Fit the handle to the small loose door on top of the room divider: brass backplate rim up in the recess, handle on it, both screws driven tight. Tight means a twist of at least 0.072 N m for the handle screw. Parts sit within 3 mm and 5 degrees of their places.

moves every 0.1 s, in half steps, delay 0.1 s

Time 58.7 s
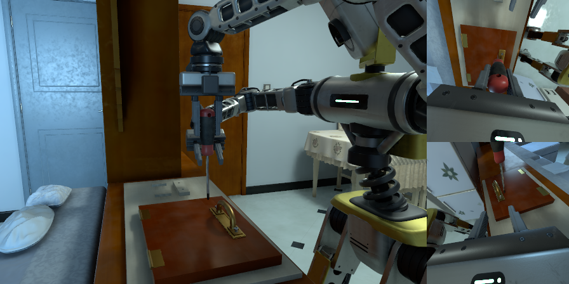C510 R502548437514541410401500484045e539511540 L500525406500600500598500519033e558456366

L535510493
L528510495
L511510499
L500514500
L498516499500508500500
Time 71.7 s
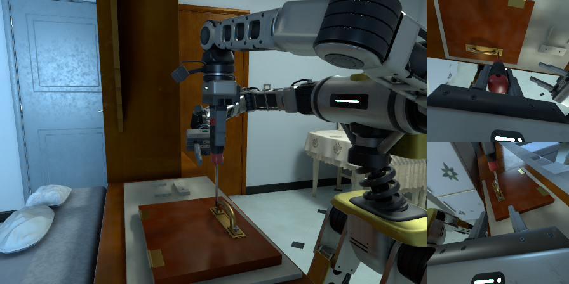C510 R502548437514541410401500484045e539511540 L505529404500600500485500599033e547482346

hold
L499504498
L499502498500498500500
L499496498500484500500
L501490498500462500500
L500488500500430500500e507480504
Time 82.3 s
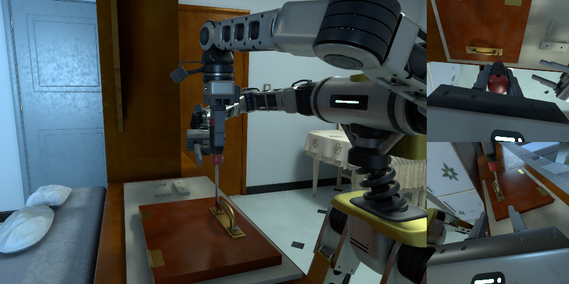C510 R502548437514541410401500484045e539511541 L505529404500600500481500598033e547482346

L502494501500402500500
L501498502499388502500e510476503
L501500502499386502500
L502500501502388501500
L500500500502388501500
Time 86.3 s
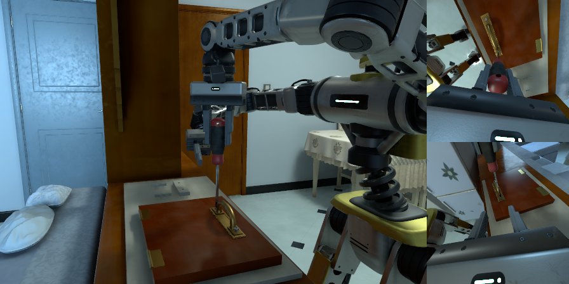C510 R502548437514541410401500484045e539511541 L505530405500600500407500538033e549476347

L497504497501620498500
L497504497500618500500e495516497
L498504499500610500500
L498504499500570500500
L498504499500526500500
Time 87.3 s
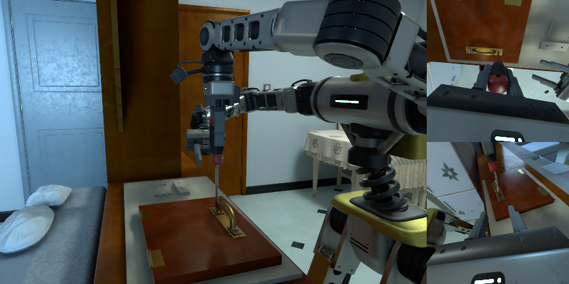C510 R502548437514541410401500484045e539511541 L505529404500600500481500598033e547482346

L502494499500402500500
L502498501499390502500
L502500501499388502500e510476503
L502500501500388500500
L500500500502386501500
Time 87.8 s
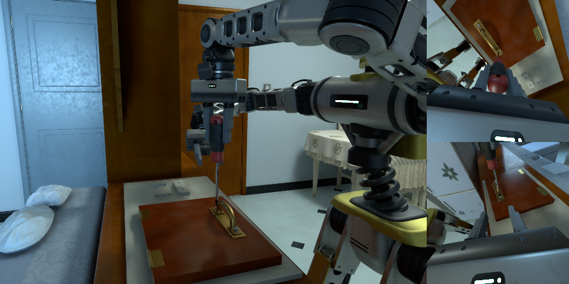C510 R502548437514541410401500484045e539511541 L505528404500600500410500543033e548477347

L499500502501386502500
L501500502500386500500e510474511
L499498502500388500500
L499498502500388500500
L499500502500386500500
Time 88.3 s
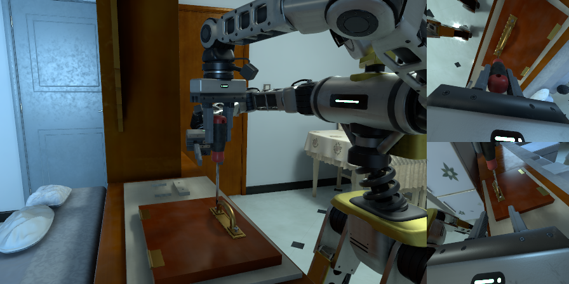C510 R502548437514541410401500484045e539511540 L505528405500600500418500443033e551471349

L498500501499386502500
L498500501499386502500e514472518
L498498501500388500500
L498498499500388500500
L498498499500386500500
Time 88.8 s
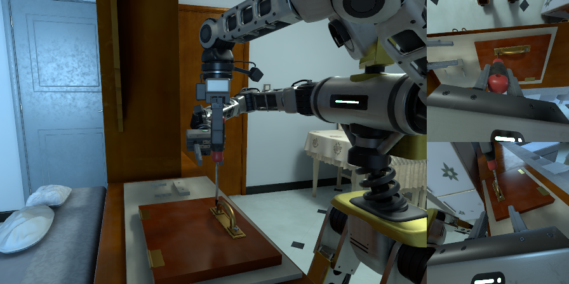C510 R502548437514541410401500484045e539511540 L505528405500600500509500400033e554465353

L500500500500386500500e515472521
L500500500500388500500
L498500499499388502500
L499500498499386502500
L499506498500386500500
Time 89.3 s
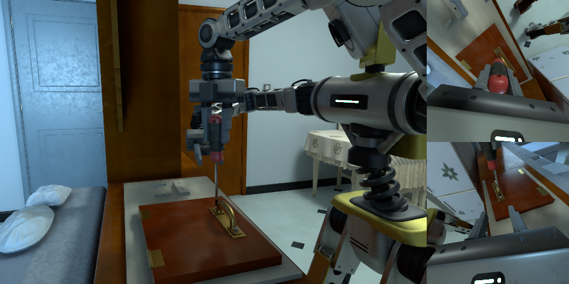C510 R502548437514541410401500484045e539511541 L504528405500600500591500459033e557458358

L501512498500404500500
L500510500500484500500
L500506500500568500500e492512485
L500504500500610500500
L500504500500620500500
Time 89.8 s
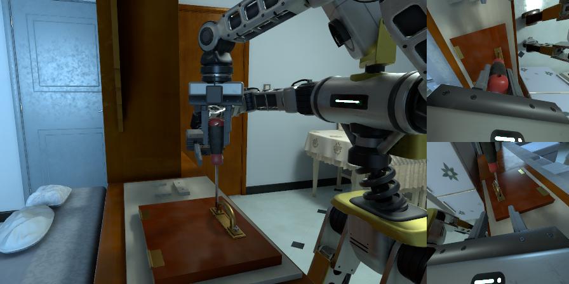C510 R502548437514541410401500484045e539511540 L505530405500600500597500474033e558456361

L502504501500622500500
L502504501501620498500
L502504501501620498500
L502504499501622498500e487526480
L502504499501622498500
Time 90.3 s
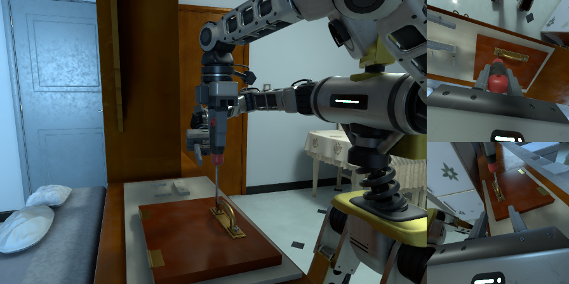C510 R502548437514541410401500484045e539511540 L505530405500600500521500402033e554463354

L502504499501620498500
L502504499501620498500
L501504496501622498500
L501504496500622500500
L501504496498620499500e490522489
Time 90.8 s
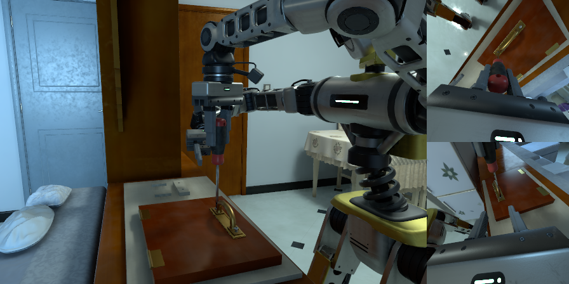C510 R502548437514541410401500484045e539511541 L505530405500600500422500437033e551470349

L501504498498620499500
L499504498499622498500
L499504496501622498500
L499504496501622498500e494522492
L499504498500622500500
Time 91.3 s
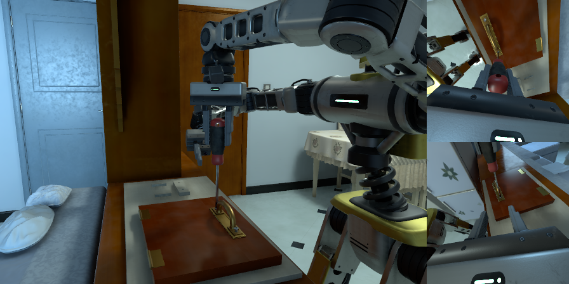C510 R502548437514541410401500484045e539511540 L505530404500600500408500540033e548477347

L499504498498614499500
L499504498498574499500
L499504498500532500500
hold
hold
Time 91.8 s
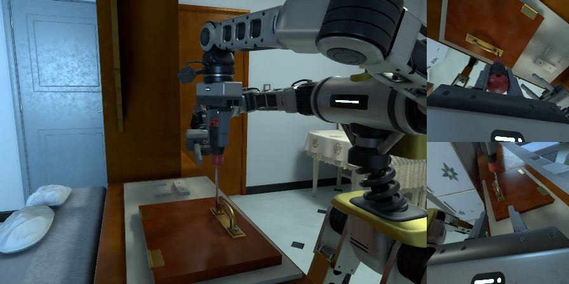C510 R502548437514541410401500484045e539511540 L505530404500600500450500587033e547480346

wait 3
L498496499500488500500
L498488499500464500500
L491480495500430500500
L482476489500402500500e511472507
L482478481500390500500
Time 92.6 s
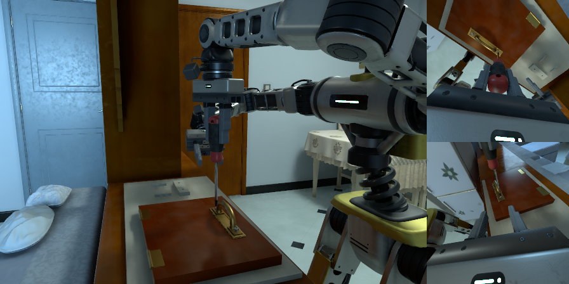C510 R502548437514541410401500484045e539511541 L504528404500600500428500569033e548479347

L486480476499386502500
L492482467499386502500
L496484460500386500500
L504488453500386500500
L507492450500386500500e530472473
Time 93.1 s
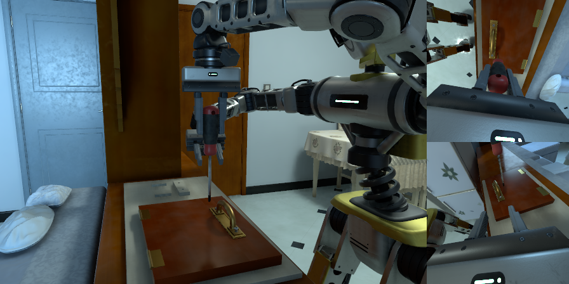C510 R502548437514541410401500484045e539511541 L501523396500600500404500472033e552472345

L511494451500388500500
L513494452500388500500
L514498456500386500500
L514502462500386500500
L515504469500386500500e529474491
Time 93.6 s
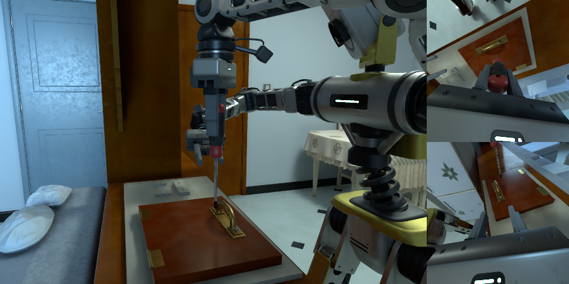C510 R502548437514541410401500484045e539511540 L504521383500600500477500403033e560466338

L513504474498386499500
L511506482498386499500
L509508488499386502500
L508508492499386502500
L505506495500386500500e515472521
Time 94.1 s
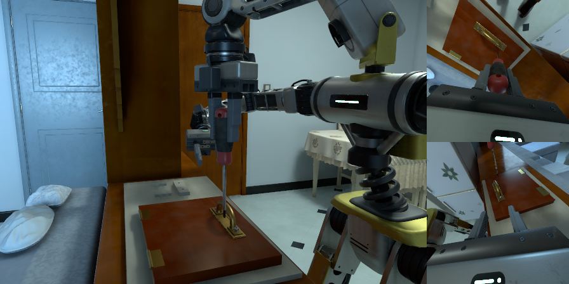C510 R502548437514541410401500484045e539511541 L507523377500600500574500433033e567459337

L504506499500386500500e508480515
L502506499500394500500
L501504498500434500500
L500500500500476500500
hold
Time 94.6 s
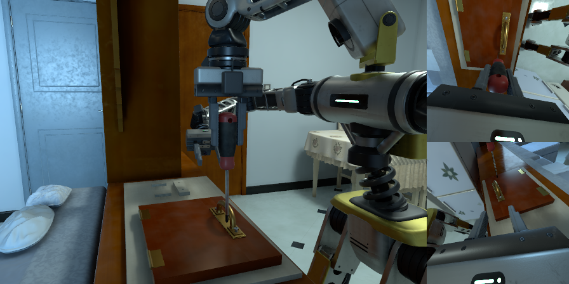C510 R502548437514541410401500484045e539511540 L509525376500600500598500518033e569455340

hold
hold
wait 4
L517506507
L532510511
L525510509
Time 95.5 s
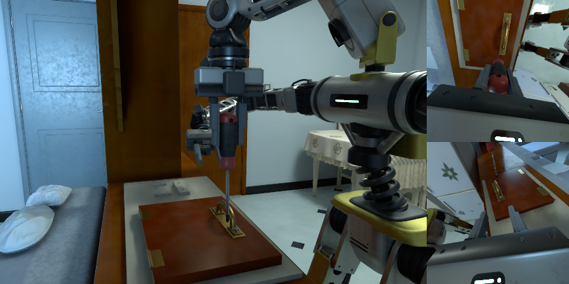C510 R502548437514541410401500484045e539511540 L510525377500600500598500519033e570454340

L510510503
L500514500
L500516500500508500500
L500512500500548500500
L499506502500592500500
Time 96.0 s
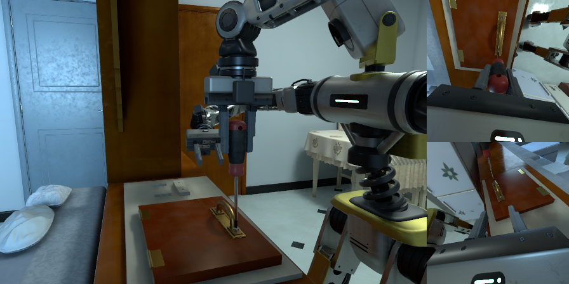C510 R502548437514541410401500484045e539511540 L513529378500600500599500517033e570454339

L499506502501612498500
L502504501501616498500
L502504501502618499500
L502504501502620499500
L502504501501618498500
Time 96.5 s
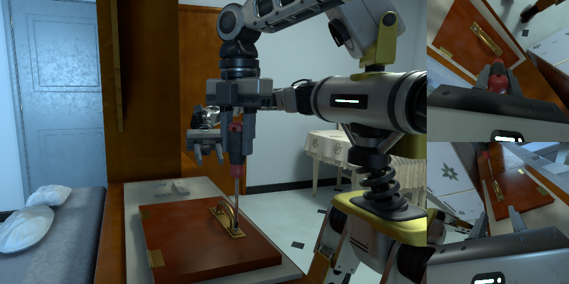C510 R502548437514541410401500484045e539511540 L513529379500600500570500428033e567462333

L502504501501618498500e492526483
L502504499501618498500
L502504499501618498500
L502504499501618498500
L502504499501618498500e495524488
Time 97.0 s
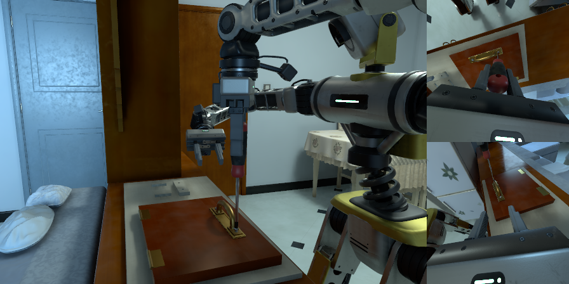C510 R502548437514541410401500484045e539511540 L514529379500600500469500405033e565469328

L503504497501618498500
L503504497501620498500
L501504498501620498500
L501504498501618498500e494520492
L501504498501618498500
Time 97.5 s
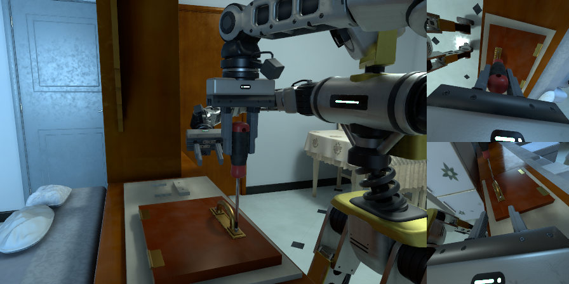C510 R502548437514541410401500484045e539511541 L514529378500600500401500485033e563476325

L501504498500618500500
L499504498500618500500
L499504498501618498500e492518498
L496504499501618498500
L498504499500610500500
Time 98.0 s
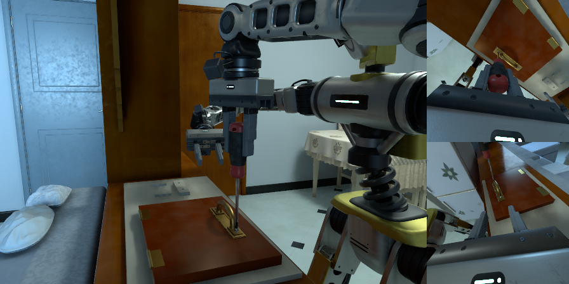C510 R502548437514541410401500484045e539511541 L514529378500600500440500580033e561481324

L498504499500570500500
L500504500500526500500
hold
hold
L500496500500482500500
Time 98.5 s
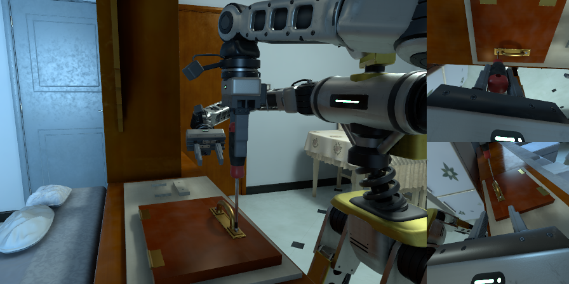C510 R502548437514541410401500484045e539511540 L514529378500600500489500599033e560484323

L500490500500460500500
L500490500500428500500e507478504
L502494501500402500500
L502498501500390500500
L502500501500388500500
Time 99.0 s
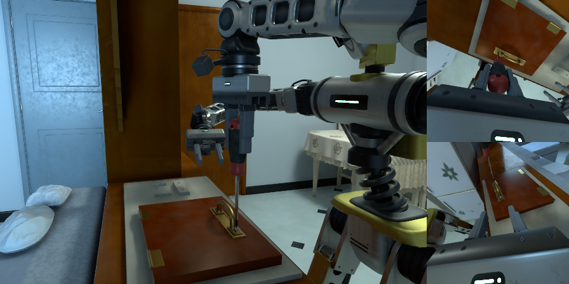C510 R502548437514541410401500484045e539511540 L514528378500600500443500582033e561480324

L501500502500388500500e507478504
L501498502500388500500
L501498502499386502500
L499500502499386502500e511476507
L499500502500388500500
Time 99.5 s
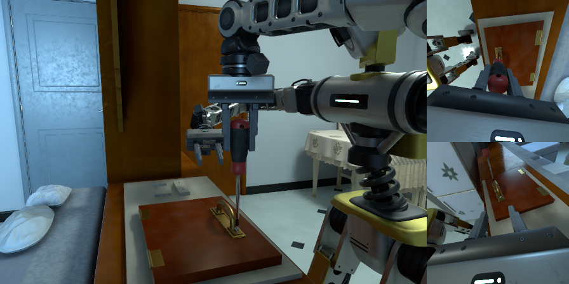C510 R502548437514541410401500484045e539511540 L514528378500600500400500491033e563475325

L499498502500388500500
L499500502500386500500
L500500500499386502500e510474511
L498500501499386502500
L498498501500386500500
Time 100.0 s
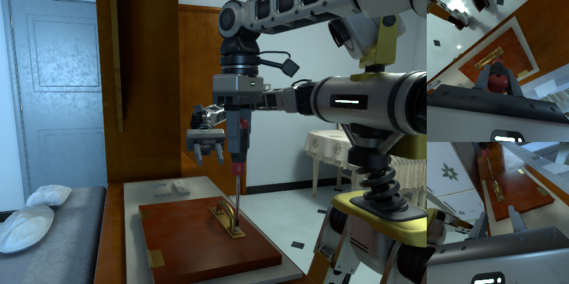C510 R502548437514541410401500484045e539511540 L514528378500600500458500409033e565469328

L498498501500388500500e510472515
L498500499499388502500
L498500499499386502500
L498500499500386500500
L498498499500388500500e512470524
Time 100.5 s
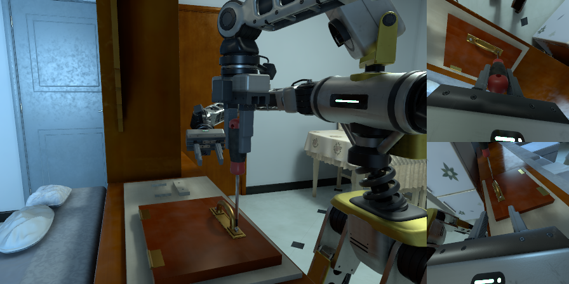C510 R502548437514541410401500484045e539511540 L513528379500600500558500419033e567462332

L499500498500388500500
L501506498500386500500
L501512498500402500500
L500510500500482500500
L499504502500568500500
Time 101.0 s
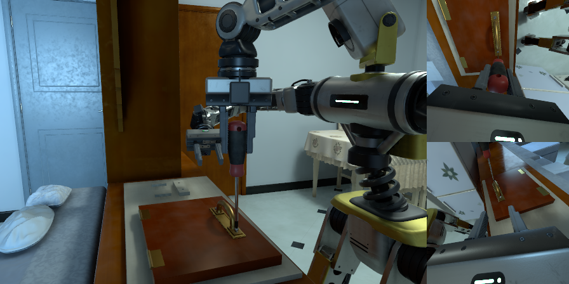C510 R502548437514541410401500484045e539511540 L513529378500600500600500507033e570455338

L500504500500610500500e490526477
L502504501502618499500
L502504501500620500500
L502504501500620500500
L502504501501620498500
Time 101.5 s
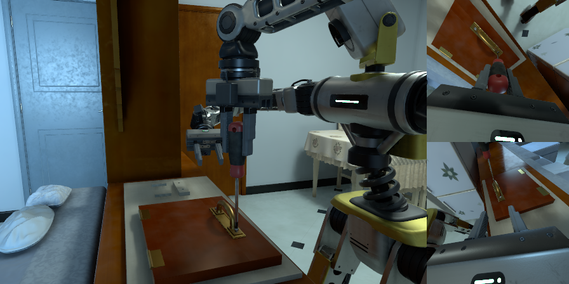C510 R502548437514541410401500484045e539511540 L513529379500600499570500428033e567462333

L502504501501620498500e490528483
L502504499501620498500
L502504499501620498500
L502504499501620498500e494526484
L502504499501620498500
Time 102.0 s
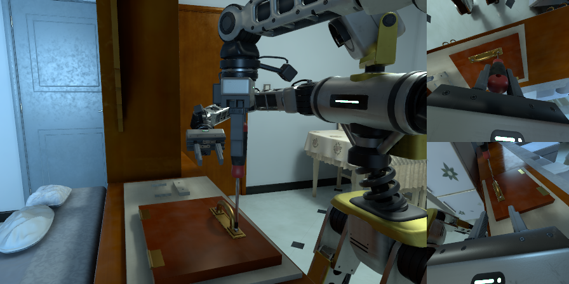C510 R502548437514541410401500484045e539511541 L514529379500600499469499405033e565469328

L503504497501620498500
L501504496501620498500
L501504496501620498500e494522490
L501504498501620498500
L501504498501620498500
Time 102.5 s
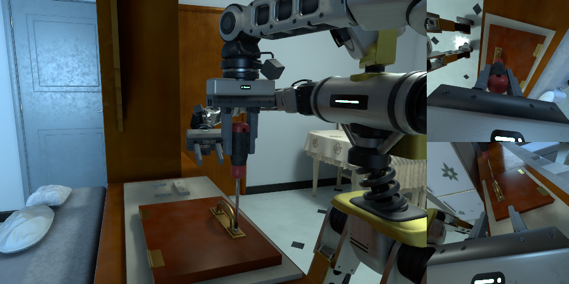C510 R502548437514541410401500484045e539511541 L514529378499600500401499484033e563475325

L499504498501620498500
L499504498501620498500e493522494
L499504498501620498500
L499504498501618498500
L499504498501610498500e495518497
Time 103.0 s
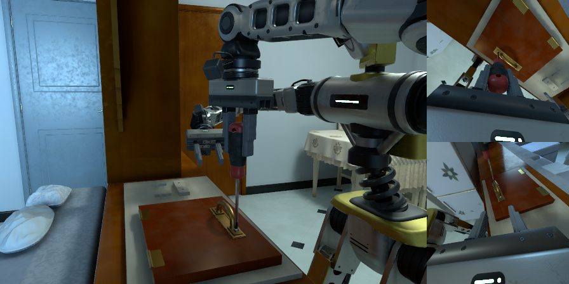C510 R502548437514541410401500484045e539511541 L514529378500600500440500580033e561481324

L498504499500572500500
L500504500500528500500
hold
hold
L501496498500484500500
